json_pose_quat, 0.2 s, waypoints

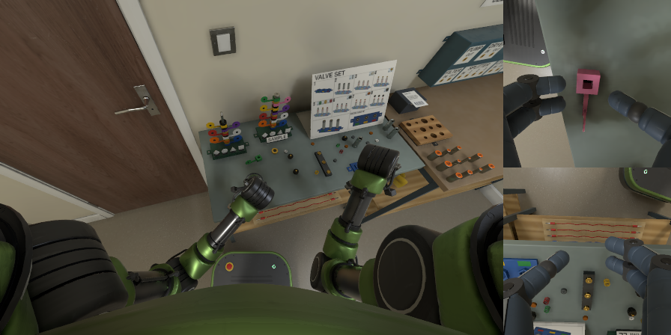R 384 -391 914, 0 0 -100, -38 93 0, 38, tips 0 -28 145, 12 27 147, -12 27 147. L 380 -11 814, 0 1 -100, 100 9 0, 40, tips 0 29 130, 12 -28 130, -12 -28 131. Base. Head 0 60. Camera 99 -1 1551, 50 0 -87, 0 -100 0
{"right": {"position": [0.384, -0.391, 0.914], "rotation": [0.000, 0.193, -0.981, 0.002], "gripper": 0.038, "thumb": [0.000, -0.028, 0.145], "index": [0.012, 0.027, 0.147], "middle": [-0.012, 0.027, 0.147]}, "left": {"position": [0.380, -0.011, 0.814], "rotation": [0.002, -0.676, -0.737, -0.002], "gripper": 0.040, "thumb": [0.000, 0.029, 0.130], "index": [0.012, -0.028, 0.130], "middle": [-0.012, -0.028, 0.131]}, "base": [0.000, 0.000, 0.000], "head": [-0.001, 1.047]}

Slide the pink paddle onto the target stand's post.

{"right": {"position": [0.385, -0.390, 0.914], "rotation": [-0.003, 0.194, -0.981, 0.001]}, "left": {"position": [0.379, -0.012, 0.785], "rotation": [0.000, -0.674, -0.739, 0.001], "gripper": 0.039}, "head": [-0.005, 1.044]}
